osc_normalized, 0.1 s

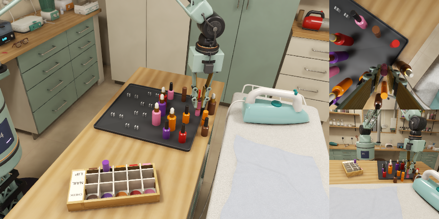R 828 419 76, 0 0 -100, 90 44 -1, 20. Camera 956 -569 729, -22 78 -58, 95 30 4

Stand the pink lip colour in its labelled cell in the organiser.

[0.000, 0.000, 0.025, 0.000, 0.000, 0.000, 0.83]
